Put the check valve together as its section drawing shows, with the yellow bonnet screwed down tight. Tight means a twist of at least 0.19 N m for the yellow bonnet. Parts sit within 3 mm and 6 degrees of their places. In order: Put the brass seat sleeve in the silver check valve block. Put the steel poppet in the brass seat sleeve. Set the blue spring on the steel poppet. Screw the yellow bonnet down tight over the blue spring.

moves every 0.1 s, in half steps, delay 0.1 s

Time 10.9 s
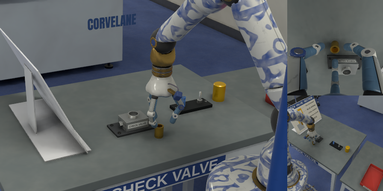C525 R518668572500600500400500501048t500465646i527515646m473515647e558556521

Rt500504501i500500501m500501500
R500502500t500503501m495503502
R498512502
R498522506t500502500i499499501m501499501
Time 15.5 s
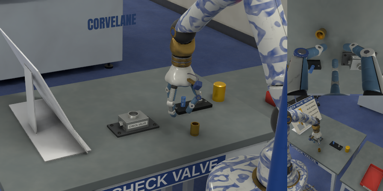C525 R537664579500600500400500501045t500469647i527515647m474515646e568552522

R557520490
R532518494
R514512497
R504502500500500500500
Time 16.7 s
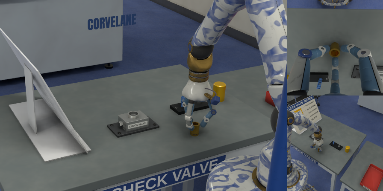C525 R546674578500600500400500501025t500480647i518510647m482511647e568553526

Rt500508496i489493494m511494494
Rt500516491i480488487m520488487
Rt500520489i476487484m524486484
hold
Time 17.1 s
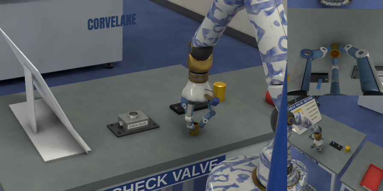C525 R545675578500600500400500501021t500481646i517509646m484510645e568553526

Rm522486486
hold
hold
R500488500
R494474500
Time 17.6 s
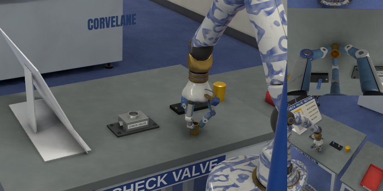C525 R545674578500600500400500501021t500482645i516509646m484510645e568553526

R474460504
R451452509
R431458515
R417468517e462516502
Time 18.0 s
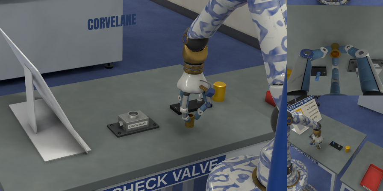C525 R538665580500600500400500501021t500482645i516509646m484510645e567553524

R411474518
R409476516
R409478516
R411480516
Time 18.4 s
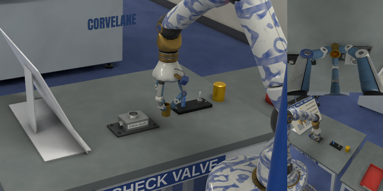C525 R518659583501600500400501501021t500482645i516509646m484510645e557558526

R415484516i476488485m521485486
R425488513
R447498510
R470506506
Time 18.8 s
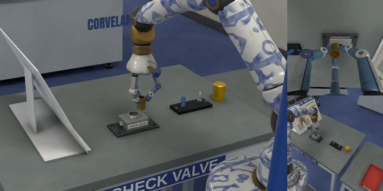C525 R500656586501600499400501501021t500482645i516509645m484509645e549565529

R488504503
hold
hold
hold
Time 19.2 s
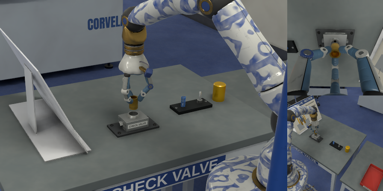C525 R497657587500600500400500501021t500482645i516509645m483509645e548566530

hold
R500510500
R500520500
R500522500
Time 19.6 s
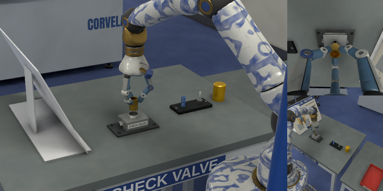C525 R497660586500600500400500501021t500482645i516509645m483509645e547566530

R500520500
R502522500
R502524502
R500524500
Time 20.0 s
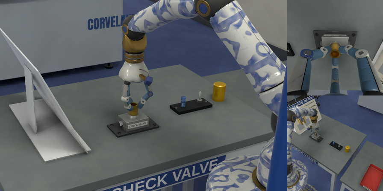C525 R497665587500600500400500501021t500482645i516509645m483509645e546568531

R500522500
R500512500
hold
hold
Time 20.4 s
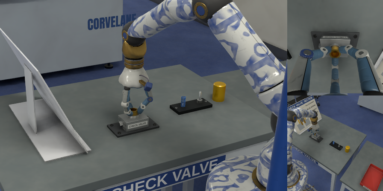C525 R497668587500600500400500501021t500482645i516509645m483509645e545569532

R500500500t500509496i488493494m511492494
Rt500501500i499500500m501500500
Rt500499500i501500500m499500500
Rt500499500i501501500m499501500
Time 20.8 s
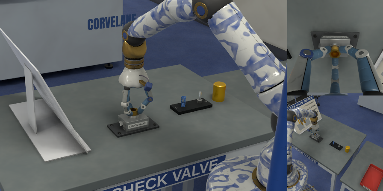C525 R497668587500600500400500501025t500480646i517510646m481511646e545569532

Rt500498499i501501499m499500499
Rt500498500i502501500m498501500
Rt500497500i503502500m497501500
Rt500498500m498501500
Rt500498500i503502500
Rt500498501i503501501m499501501
Rt500497501m498501501
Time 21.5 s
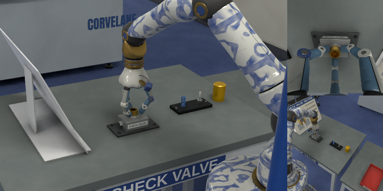C525 R497668587500600500400500501035t500475646i522513646m478512646e545569532

Ri502501501m498501501
hold
Rm499501500
hold
R502492500
R500480500
R508470505
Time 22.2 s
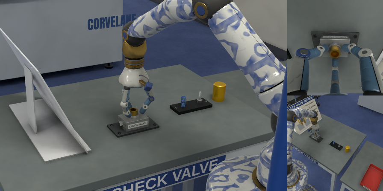C525 R497667587500600500400500501038t500473646i523513647m476513646e546568532

R521464515
R540468529t500505500i495497500m504498500e518486503
R563480546e523490513
R576492555t500505500i495497500
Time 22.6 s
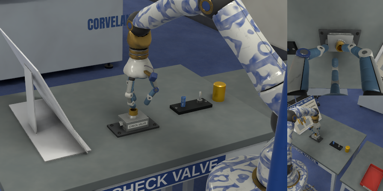C525 R504660591500600500400500501033t500476647i521512647m478513646e550565533

R580498559t500501500i498499499m501500500
R580500557t500505498i493496497m506497498
R582502557t500501500i499500500m501499500
R582502559t500502499i497498499m503498499
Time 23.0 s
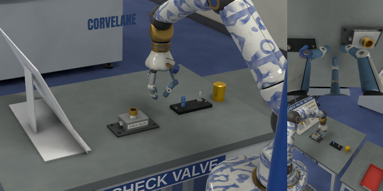C525 R522660605500600500400500501023t500481646i516509645m482511646e557565540

R580502559t500505498i493496497m506496497
R580502557t500499501i502501501m500500501
R580502557
R578504557e518518535
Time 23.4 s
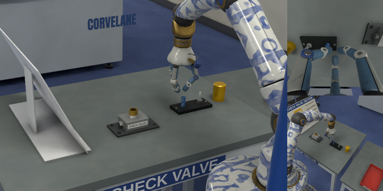C525 R540660618499600500400499501018t500482646i514508645m485509645e563567548

R572506553500500498500
R557508540
R536512526
R517510513
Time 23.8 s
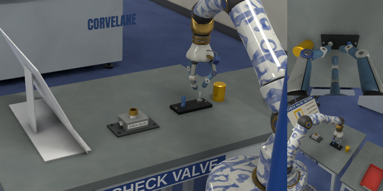C525 R554662628500600499400500501024t500480647i517510647m483510647e567572554

R506504504
hold
hold
hold
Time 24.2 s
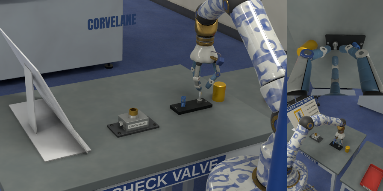C525 R555663629500600500400500501024t500480647i517510647m483510647e567572555

R498506502
R496514504
R496524504
R498530502t500503500i497498500m502499500
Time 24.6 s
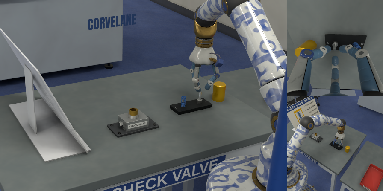C525 R554666630500600499400500501024t500480647i517510647m483510647e566573556

R498526502t500505500i496497500m504498500
R500518500t500505500i495497500
R500510500t500505500i495497500m504497500
R500502500t500505500i495497500m504497500
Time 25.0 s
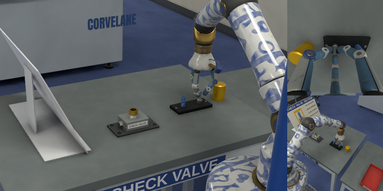C525 R554671630500600499400500501014t500485647i513507647m486508647e566575557

Rt500505500i495497500m504497500
Rt500505500i495497500m505498500
Rt500506500i495497500m505498500
Rt500503498i495497497m504498497
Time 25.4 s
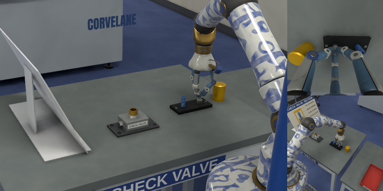C525 R554671630500600500400500501006t500490648i509505648m489506648e566575557

Rt500507495i490494493m509494493
Rt500510493i485492489m514491490
hold
Ri487493491m514493492
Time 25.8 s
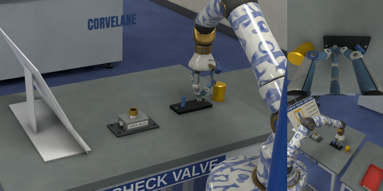C525 R554671630500600500400500501003t500491646i508504646m490505646e566575557

R500492500i487493492
R500478500
R498464498
R494452494
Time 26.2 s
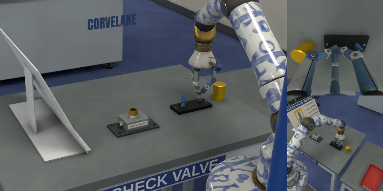C525 R554666630500600500400500501004t500491646i508504646m490505646e566573556

R487448491
R481452485
R470458478
R460468471
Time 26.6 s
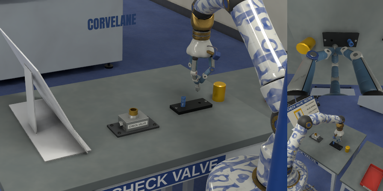C525 R550656627500600500400500501003t500491646i508504646m490505646e566569551

R445476460
R430486446
R420494439
R416498437500500502500
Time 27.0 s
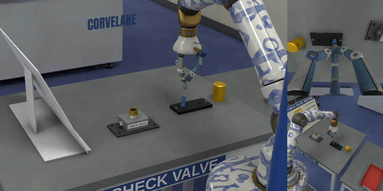C525 R535652616500600500400500501003t500491646i508504646m490505646e562565543

R416500437e469492462
R416498437
R416500437
R418500437
